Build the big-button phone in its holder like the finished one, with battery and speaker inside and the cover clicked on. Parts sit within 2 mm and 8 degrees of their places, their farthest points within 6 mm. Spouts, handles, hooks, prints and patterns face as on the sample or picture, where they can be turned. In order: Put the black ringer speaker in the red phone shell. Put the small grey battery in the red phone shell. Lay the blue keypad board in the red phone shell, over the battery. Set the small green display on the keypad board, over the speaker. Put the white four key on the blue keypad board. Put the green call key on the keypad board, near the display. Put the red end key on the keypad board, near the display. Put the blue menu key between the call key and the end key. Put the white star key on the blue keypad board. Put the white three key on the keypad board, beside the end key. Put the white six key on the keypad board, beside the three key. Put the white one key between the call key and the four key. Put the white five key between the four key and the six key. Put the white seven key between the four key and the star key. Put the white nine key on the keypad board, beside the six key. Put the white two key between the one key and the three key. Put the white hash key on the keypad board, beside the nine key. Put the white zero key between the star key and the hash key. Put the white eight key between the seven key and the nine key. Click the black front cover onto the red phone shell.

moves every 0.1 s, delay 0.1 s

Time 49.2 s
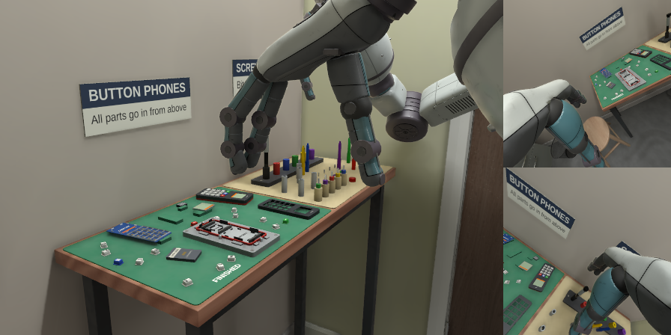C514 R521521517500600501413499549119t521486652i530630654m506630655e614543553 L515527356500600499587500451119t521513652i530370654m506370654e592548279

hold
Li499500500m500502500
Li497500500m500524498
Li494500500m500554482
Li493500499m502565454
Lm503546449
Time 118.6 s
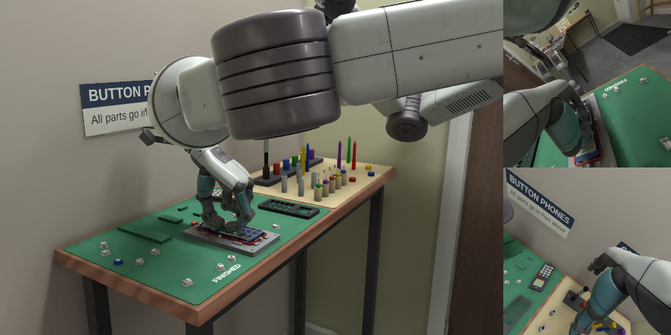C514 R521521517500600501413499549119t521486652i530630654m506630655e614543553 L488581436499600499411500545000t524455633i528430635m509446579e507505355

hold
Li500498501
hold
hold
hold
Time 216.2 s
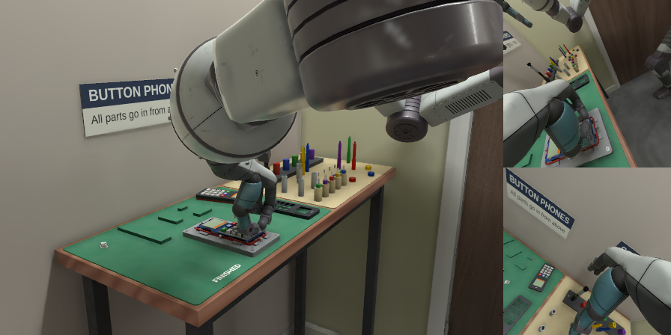C514 R521521517500600501413499549119t521486652i530630654m506630655e614543553 L503581434501600499453500412000t524456633i527429636m509445579e521492314

Lt500501500i500499500
hold
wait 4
Lt500501500
hold
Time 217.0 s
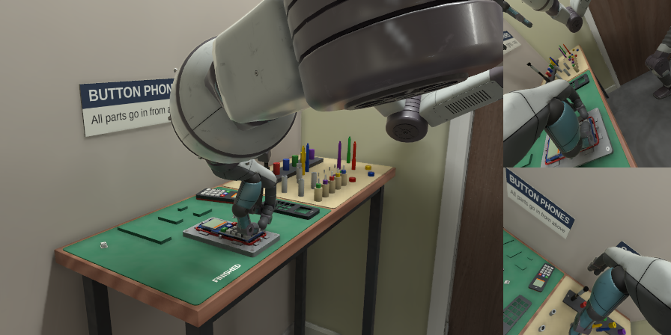C514 R521521517500600501413499549119t521486652i530630654m506630655e614543553 L502581434501600499453500412000t524457633i527428636m509445580e521492314

Lt500501501
hold
hold
hold
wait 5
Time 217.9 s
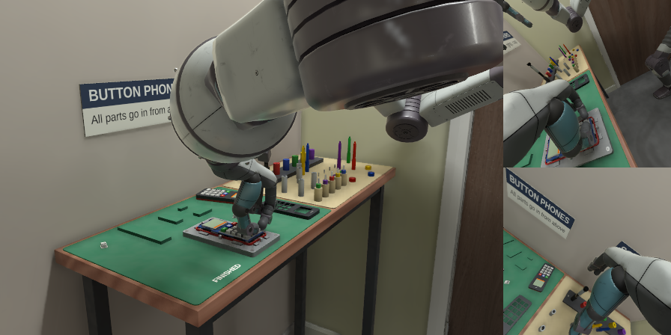C514 R521521517500600501413499549119t521486652i530630654m506630655e614543553 L503581434501600499453500412001t524457633i527428636m509445580e521492314

hold
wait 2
L500498500
L500496500
L500493500i500499500m500500501
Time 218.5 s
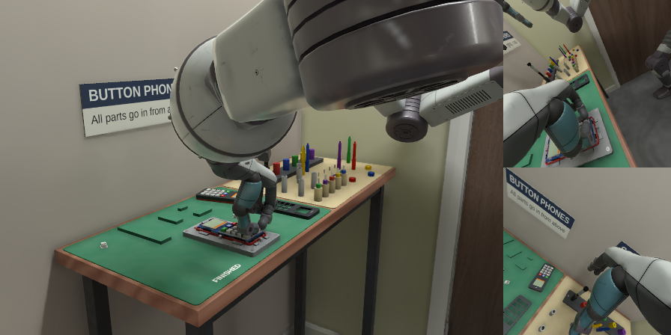C514 R521521517500600501413499549119t521486652i530630654m506630655e614543553 L503581434501600499453500412001t524458634i527428636m509445580e521492314

L500492501t500499500m500501506
L499491505500504501500m500500507
L497493511500509500500m500500508e491498515
L493494521500518500500m500500507e482499532
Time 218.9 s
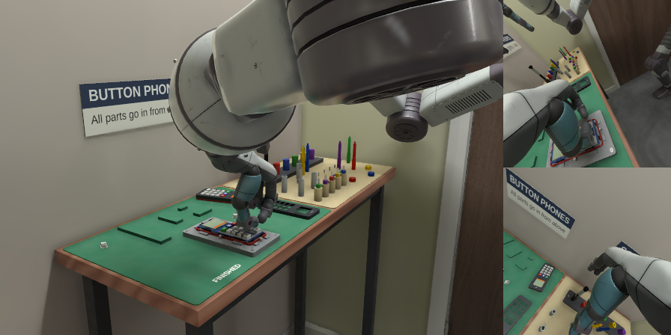C514 R521521517500600501413499549119t521486652i530630654m506630655e614543553 L502578435500600500450499414000t524457634i527427636m509445586e521491314

L490497531500526500500m500501505e475501549
L488499540500532500500m500500503
L488500544499535500500
L488501545499537500500e476507580
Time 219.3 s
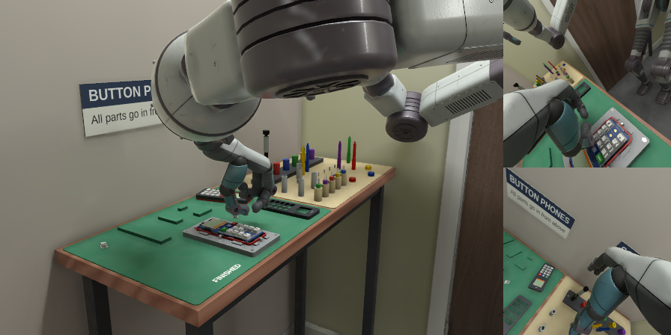C514 R521521517500600501413499549119t521486652i530630654m506630655e614543553 L498577448500600500422500438000t524457634i527427636m509446592e512492331

L488503544499537501500e481505583
L489505539499533501500e488505575
L491506532499527501500e493505564
L493507522499519501500e497504545
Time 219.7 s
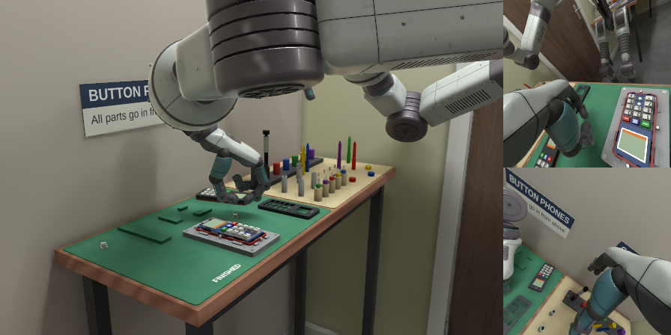C514 R521521517500600501413499549119t521486652i530630654m506630655e614543553 L493578464500600500402500481000t524457634i527427636m509445592e504495362

L496507514499512501500e499503530
L498504506500506501500
L500502502500502500500
hold
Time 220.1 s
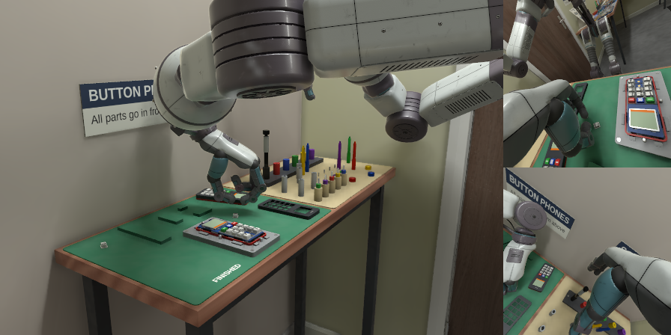C514 R521521517500600501413499549119t521486652i530630654m506630655e614543553 L492580470500600499400500497000t524457634i527427636m509445592e504497376

hold
hold
L498504497
L497507493
L497510492
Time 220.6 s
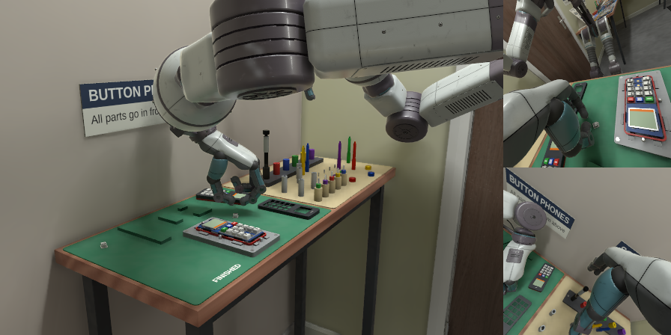C514 R521521517500600501413499549119t521486652i530630654m506630655e614543553 L491581469500600499400500496000t524457634i527427636m509445592e504497376

L498510493
L499509496
L499508498
L500505500
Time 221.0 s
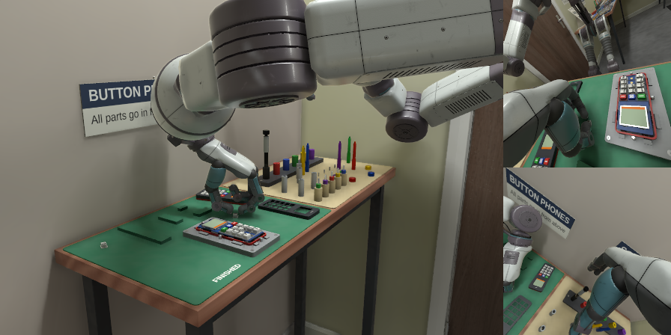C514 R521521517500600501413499549119t521486652i530630654m506630655e614543553 L491584466500600499400500496000t524457634i527427636m509445592e504499374

L500504500
hold
Lt500496500i500504500
Lt500495500i500505500
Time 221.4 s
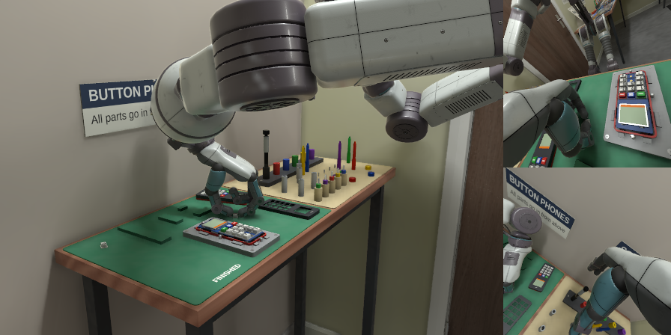C514 R521521517500600501413499549119t521486652i530630654m506630655e614543553 L491586466500600499400500496000t524457634i527427636m509445592e504500374

Lt500495500i500505500
Lt500500499i500501499
Lt501498498i501503498m500500499
Lt501496497i501505497m500501496
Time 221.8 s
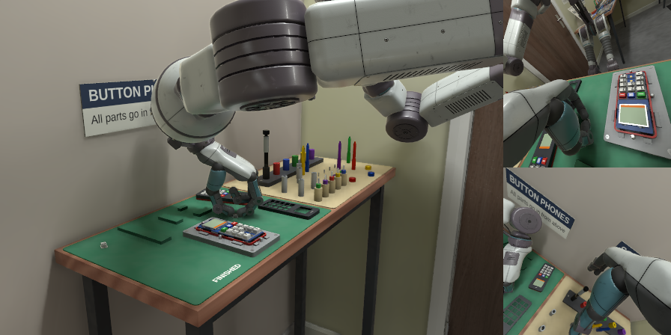C514 R521521517500600501413499549119t521486652i530630654m506630655e614543553 L491586466500600499400500496000t524454634i527430636m509445592e504500374

Lt501495497i501505497
Lm500500496
Lm500500496
Lm500500496
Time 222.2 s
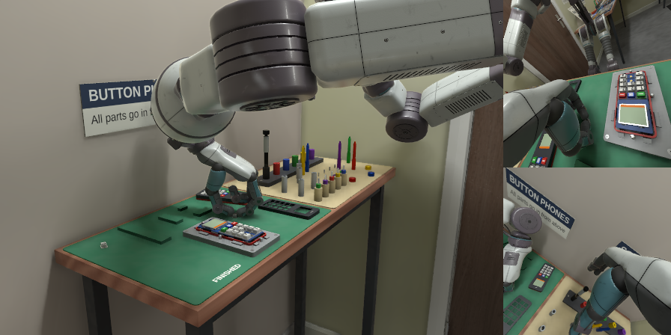C514 R521521517500600501413499549119t521486652i530630654m506630655e614543553 L491586466500600499400500496000t524454633i527430636m509446588e504500374

Lm500500496
hold
L500498500m500500496
L500496500
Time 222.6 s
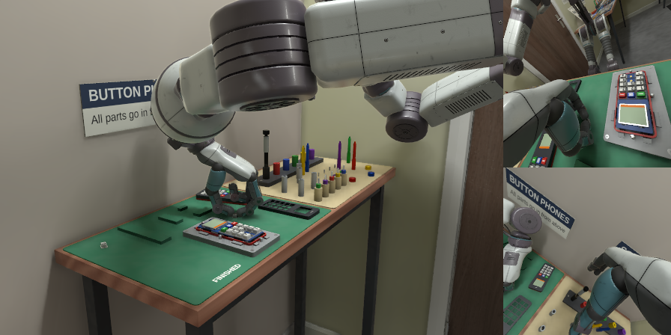C514 R521521517500600501413499549119t521486652i530630654m506630655e614543553 L491586466500600499400500496000t524454633i527430636m509446583e504500374

L500493500
L500491499500499500500m500499498e499492497
L501491498500495500500
L501491495500490500500
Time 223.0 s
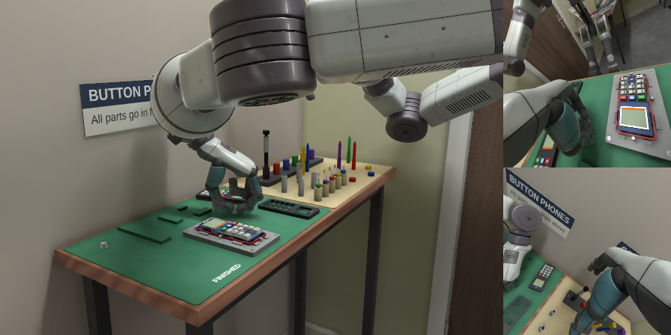C514 R521521517500600501413499549119t521486652i530630654m506630655e614543553 L491583466500600499400500495000t524454633i527430636m509445579e504499374

L502492490500481500500
L502492486500471500500e504494455
L504493482501463500500e507493443
L505493481501460500500e511492437
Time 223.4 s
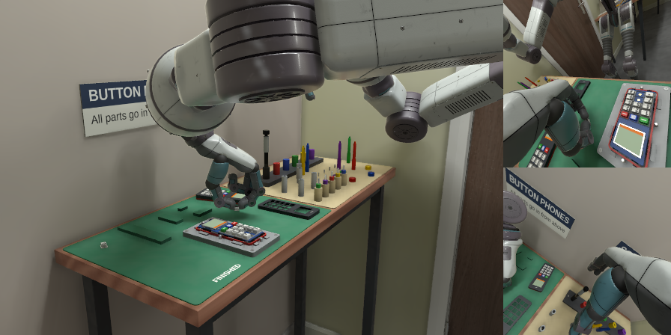C514 R521521517500600501413499549119t521486652i530630654m506630655e614543553 L492580462499600498406499465000t524454633i527430636m509445579e505497363

L505494479501459500500e514492437
L505495480501458500500e516491441
L504496480501458500500e518488444
L505497480502459500500e519486449
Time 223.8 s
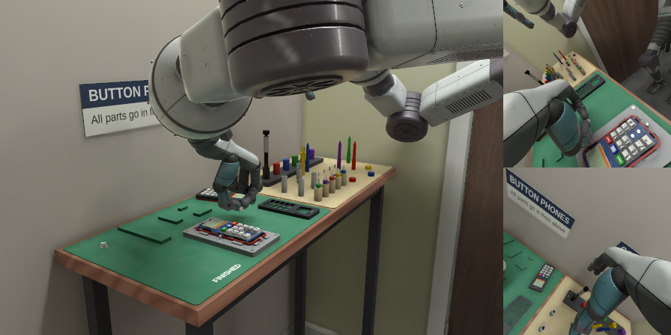C514 R521521517500600501413499549119t521486652i530630654m506630655e614543553 L494578454499600498440498420000t524454633i527430636m509445579e509493339

L505497482502462500500
L504498484501465500500
L504499485501468500500
L504500486501470500500
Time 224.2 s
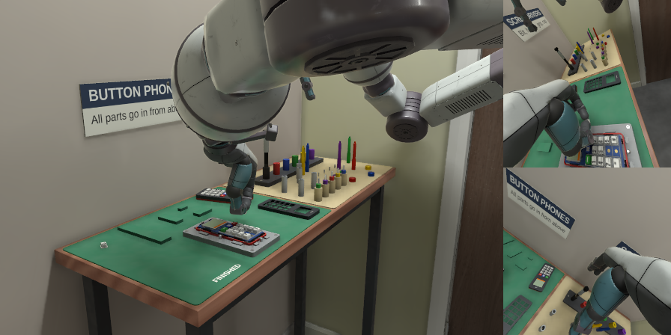C514 R521521517500600501413499549119t521486652i530630654m506630655e614543553 L495577448500600499488499401000t524454633i527430636m509445579e516487322

L504500486501470500500e515505475
L504500486500469500500e517520473
L504501484500468500500e518528474
L503501484500467501500
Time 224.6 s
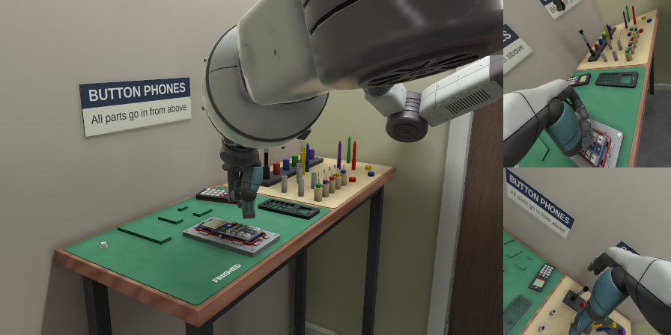C514 R521521517500600501413499549119t521486652i530630654m506630655e614543553 L497577442501600499530499405000t524454633i527430636m509445579e522489311

L503501484500465501500
L504501484500463501500
L504502485500465500500
L504503486500469500500
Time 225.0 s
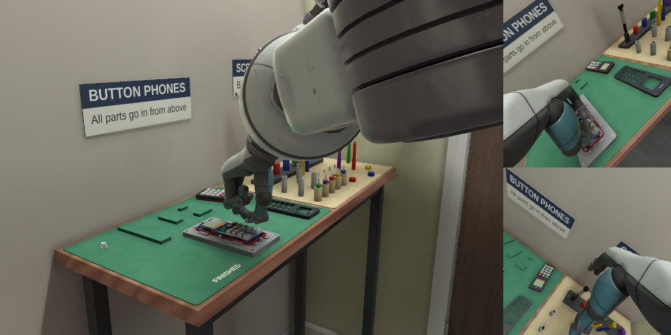C514 R521521517500600501413499549119t521486652i530630654m506630655e614543553 L499577435500600500571500430000t524454633i527430636m509445579e527495305

L502504490499478500500
L502504493499486501500
L501502497499493501500e497499504
L501502499499497500500
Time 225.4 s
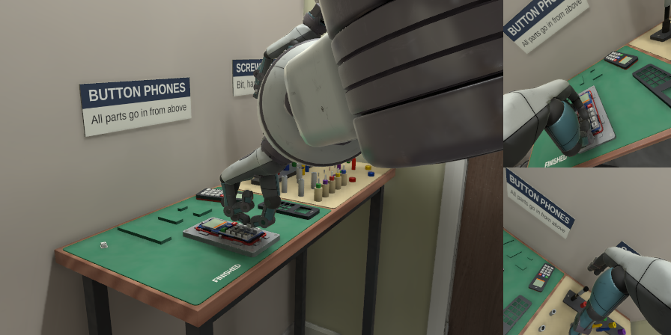C514 R521521517500600501413499549119t521486652i530630654m506630655e614543553 L499578432500600501588500453000t524454633i527430636m509445579e527499305

L500500500
hold
hold
hold
L500503498
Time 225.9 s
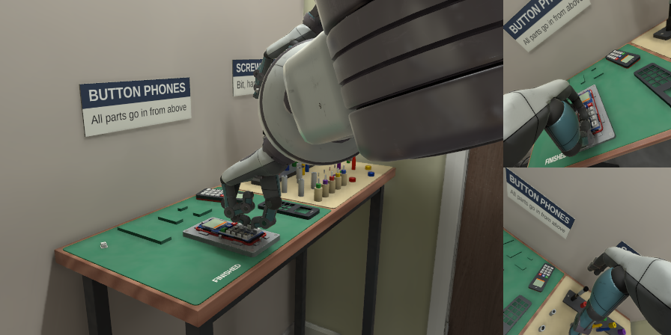C514 R521521517500600501413499549119t521486652i530630654m506630655e614543553 L499578431500600500589500454000t524454633i527430636m509445579e526498306

L501505497
L501507496
L501506498
L500505499
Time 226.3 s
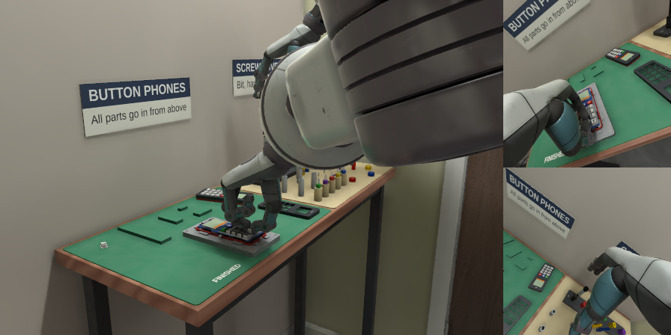C514 R521521517500600501413499549119t521486652i530630654m506630655e614543553 L500580430500600500589500454000t524454633i527430636m509445579e527498305

L500504500
hold
Lt501496498i501504498
Lt500498500i500501500
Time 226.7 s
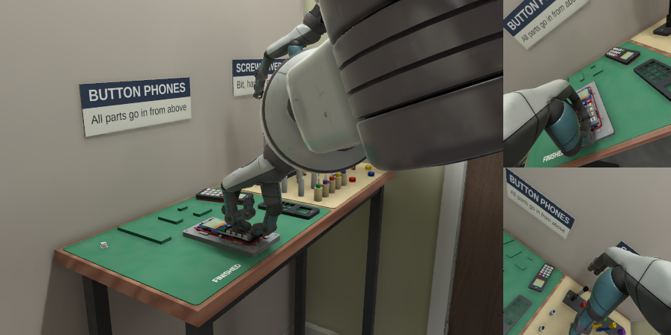C514 R521521517500600501413499549119t521486652i530630654m506630655e614543553 L500581430500600500589500453000t524455633i527430635m509445579e527499305

Lt500501500i500499500
hold
hold
hold
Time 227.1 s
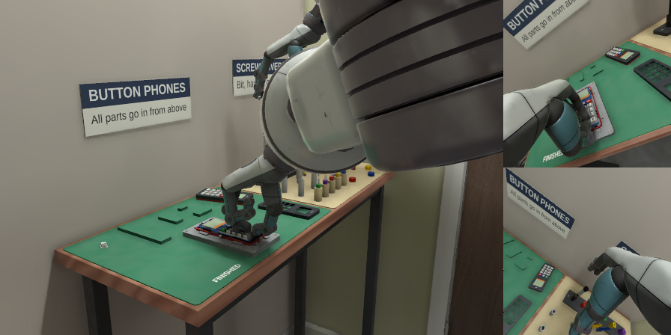C514 R521521517500600501413499549119t521486652i530630654m506630655e614543553 L500581430500600500589500453000t524455634i527430635m509445579e527499305

Li500499501
Li500498501
Li499498501
hold
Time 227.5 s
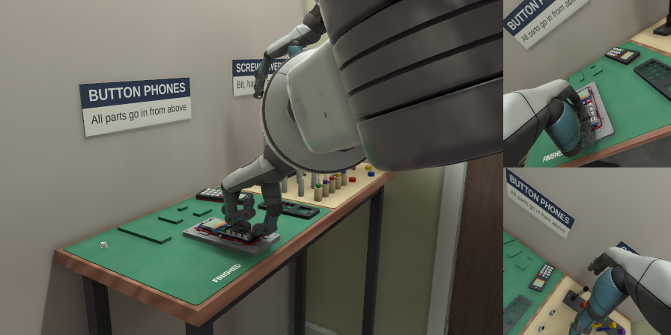C514 R521521517500600501413499549119t521486652i530630654m506630655e614543553 L500581430500600500589500453000t524456634i528430635m509445579e527499305

hold
hold
Li500498502
hold
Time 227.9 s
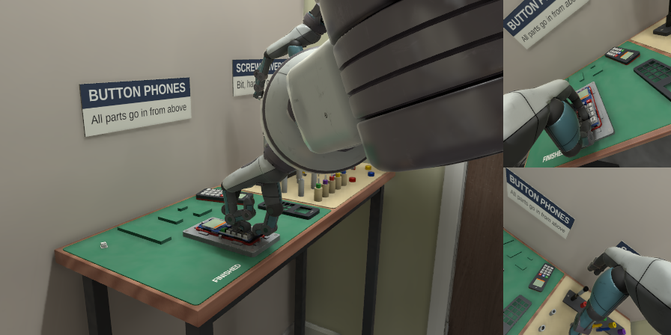C514 R521521517500600501413499549119t521486652i530630654m506630655e614543553 L500581430500600500588500453000t524456634i527429635m509445579e527499305

hold
L500500500
L500498500i499497501
L499495500
L499492500i499499500
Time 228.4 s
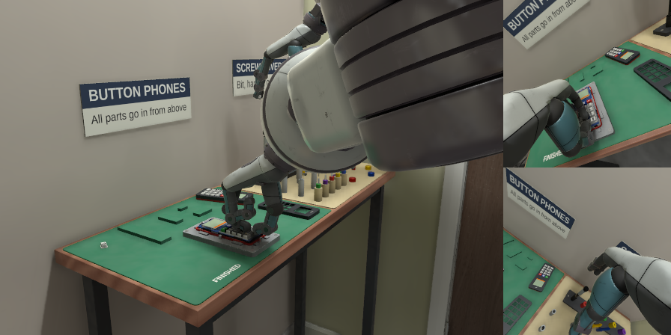C514 R521521517500600501413499549119t521486652i530630654m506630655e614543553 L500581430500600500589500453000t524456633i527429636m509445579e527499305

L495491500500501500500t500502500i500498499m500501506
L490491499500502500500i500499499m500502509
L476492498500505500500m500501509
L462492497500508500500m500499507
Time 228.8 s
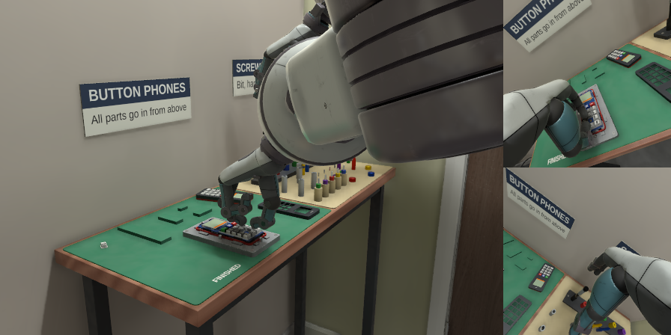C514 R521521517500600501413499549119t521486652i530630654m506630655e614543553 L498577430500600500588500452001t524457633i527426636m509446584e528498305

L450494497500510500500m500499505e499490500
L444495496500511500500
L442496496500512500500
L441498495500512500500
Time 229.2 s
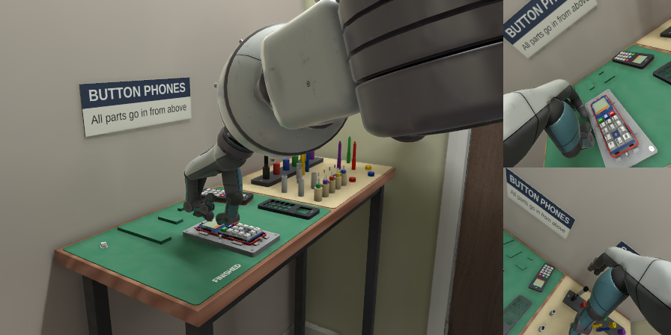C514 R521521517500600501413499549119t521486652i530630654m506630655e614543553 L483575429500600499582500443001t524458633i527426635m509446592e527494305

L441500496501511501500
L442502496501511501500e488497517
L442504496500512501500
L442505496500512500500
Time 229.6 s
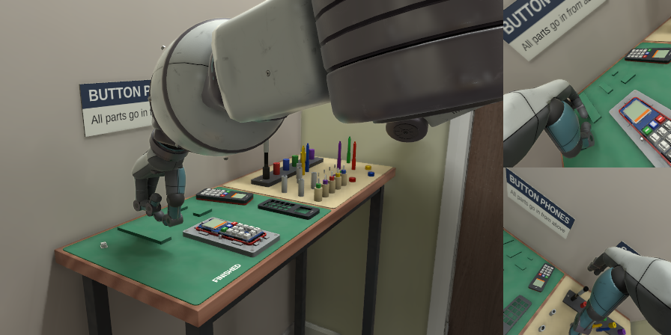C514 R521521517500600501413499549119t521486652i530630654m506630655e614543553 L456575427500600499570499429001t524458633i527426635m509446592e524493309

L447508496500511500500
L455509496501509501500
L467509497500507501500
L479509498500504501500e493505514
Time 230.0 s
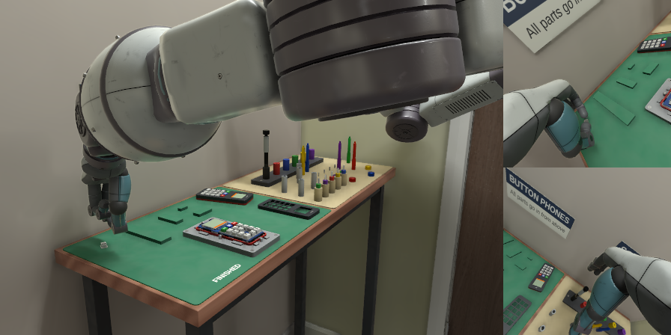C514 R521521517500600501413499549119t521486652i530630654m506630655e614543553 L435577426501600500559499419001t524458633i527426635m509446592e518496320

L489506500500502501500
L496503500
hold
hold
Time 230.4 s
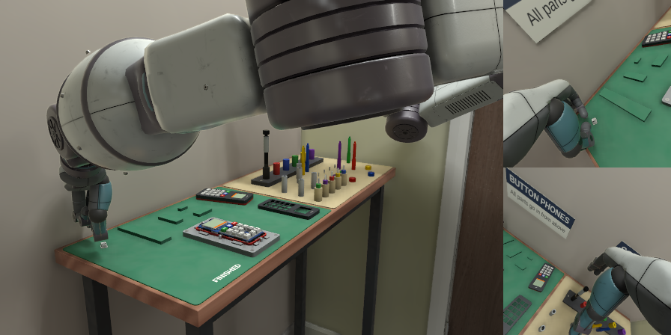C514 R521521517500600501413499549119t521486652i530630654m506630655e614543553 L429580425500600500555499417001t524458633i527426635m509446592e516497324

hold
hold
L502503503
L503507507
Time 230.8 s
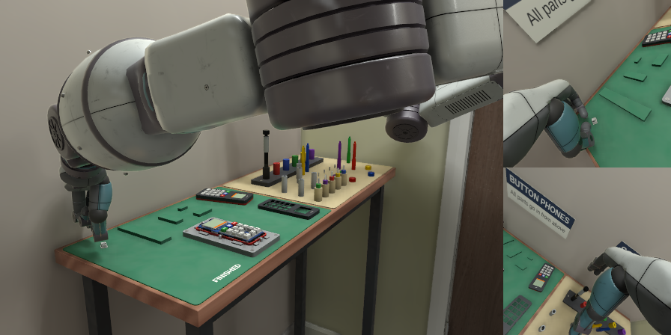C514 R521521517500600501413499549119t521486652i530630654m506630655e614543553 L429580425500600500555500417001t524458633i527426635m509446592e516497323

L504510508
L503510507
L502509504
L501508502
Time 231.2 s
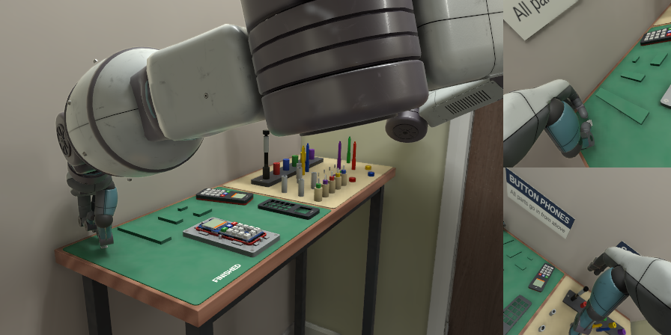C514 R521521517500600501413499549119t521486652i530630654m506630655e614543553 L430584428500600500555500417001t524458633i527426635m509446592e515499325

L500506501
L500504501
hold
hold
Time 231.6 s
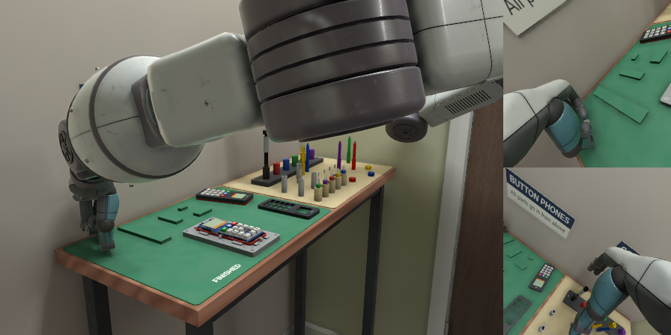C514 R521521517500600501413499549119t521486652i530630654m506630655e614543553 L430586428500600500555500417001t524458633i527426635m509446592e515500326

Lt500498500i500502500
Lt500495500i500505500
Li501505500
Lt500496500i501505500
Lt501499498i501502498
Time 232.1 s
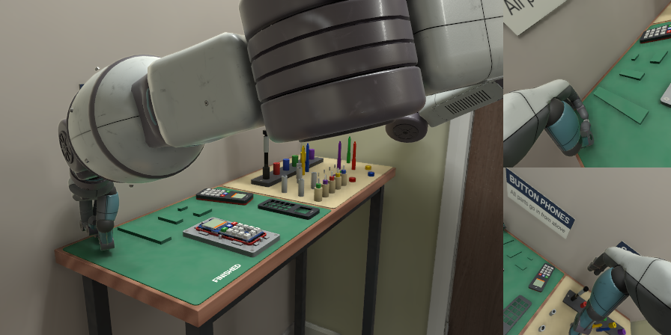C514 R521521517500600501413499549119t521486652i530630654m506630655e614543553 L430586428500600500555500417000t524455634i527428636m509446592e515500326

Lt501497497i501504497m500500497
Lt501495496i501505496m500501496
Lm500500496
Li500505498m500500496
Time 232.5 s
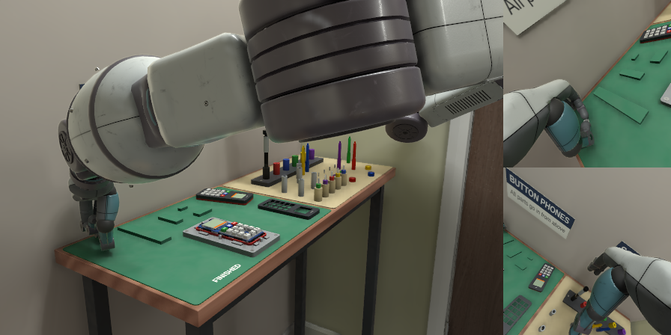C514 R521521517500600501413499549119t521486652i530630654m506630655e614543553 L430586428500600500555500417000t524456633i528429636m509446589e515500326

Lm500500496
Lt501494498m500500496
hold
Li501505497m500500496
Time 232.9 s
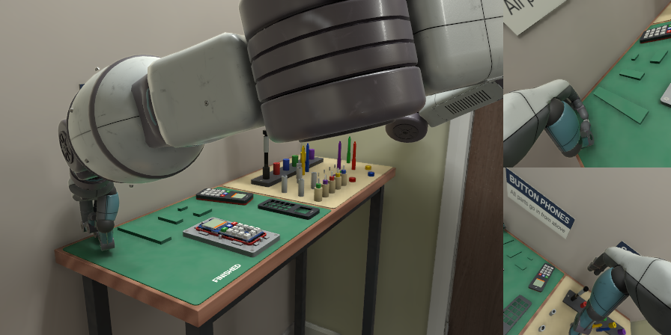C514 R521521517500600501413499549119t521486652i530630654m506630655e614543553 L430586428500600500555500417000t524456633i527429636m509446584e515500326

L500497500
L500494500
L500491500m500499498
L504490500500502500500
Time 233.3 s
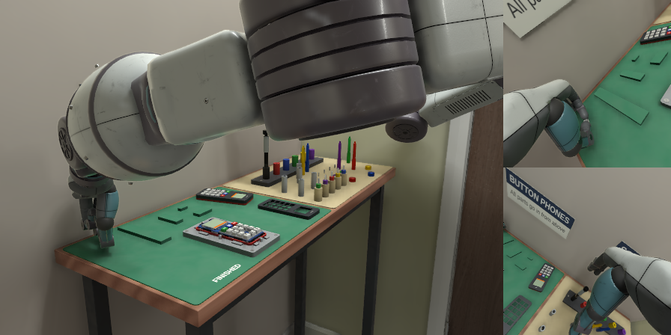C514 R521521517500600501413499549119t521486652i530630654m506630655e614543553 L430584428500600500555500417000t524456634i527429636m509446581e515499326

L509487500500505500500
L520486501500509500500e504493490
L532487502500515500500e507492485
L544489503500520500500
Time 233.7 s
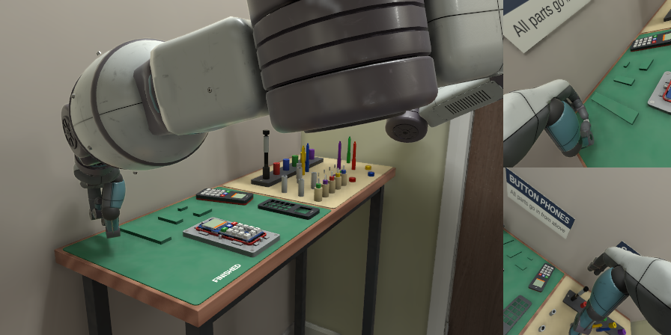C514 R521521517500600501413499549119t521486652i530630654m506630655e614543553 L435579429499600499548500412000t524456634i527429636m509445579e516498323

L551490503500524499500
L554492503500526499500
L554494504500526499500
L555497504500526499500e506499490
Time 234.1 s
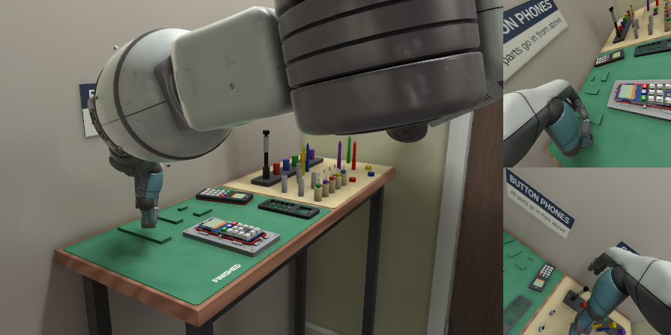C514 R521521517500600501413499549119t521486652i530630654m506630655e614543553 L456575430498600500517500401000t524456634i527429636m509445579e520497316

L555499504500526498500
L554500504499526498500
L555503504499526498500
L551504504500524499500
